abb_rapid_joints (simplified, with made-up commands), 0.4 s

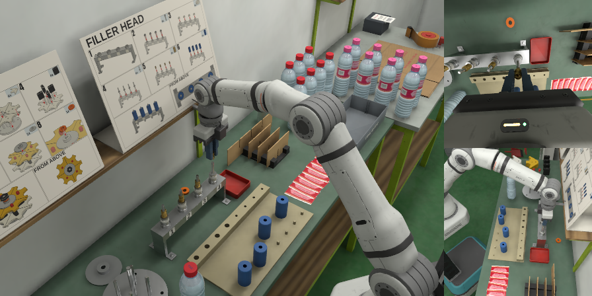R joints 64 39 71 0 70 -12, 342 -575 213, 0 0 -100, -79 -61 0, 15. Torso joints 523. Base. Camera 589 449 1084, -21 -75 -63, -96 27 -1
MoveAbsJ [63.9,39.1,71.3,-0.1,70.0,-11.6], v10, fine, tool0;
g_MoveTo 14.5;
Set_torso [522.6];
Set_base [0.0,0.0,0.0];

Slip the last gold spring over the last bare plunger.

MoveAbsJ [63.9,40.1,73.0,-0.1,67.2,-11.7], v60, fine, tool0;
g_MoveTo 0.5;
